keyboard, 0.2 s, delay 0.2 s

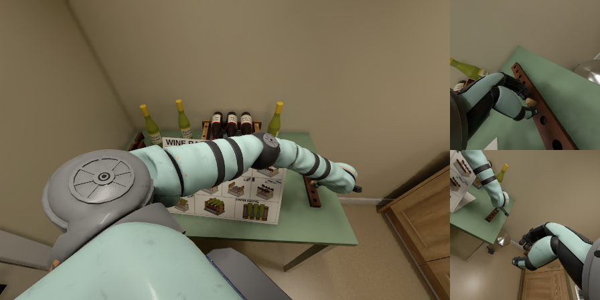R 416 289 2, 0 100 0, 33 0 94, 26, tips 12 20 105, 20 59 105, 6 59 105. L 356 599 374, -1 100 1, -11 1 -99, 25, tips 13 -21 105, 19 -58 105, 5 -58 105. Base. Head 42 46. Camera 640, -1 73 68, 100 2 0

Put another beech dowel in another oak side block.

-
